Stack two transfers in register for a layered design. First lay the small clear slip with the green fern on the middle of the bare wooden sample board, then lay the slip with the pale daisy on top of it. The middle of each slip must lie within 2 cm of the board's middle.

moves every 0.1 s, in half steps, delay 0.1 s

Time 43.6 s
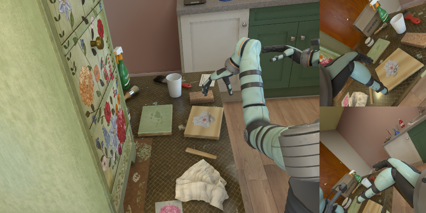C534 R590621494400508503503502600081t513490603i518589604m503590605e685666452 L540646477500600500598500479080t513507604i518414605m503414605e561645411

hold
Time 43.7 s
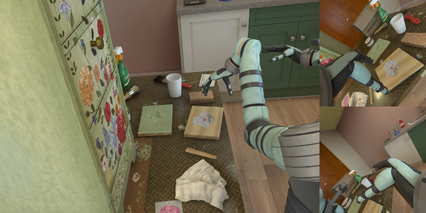C534 R590621494400508503503502600081t513490603i518589604m503590605e685666452 L540646477500600500598500479080t513507604i518414605m503414605e561645411

done
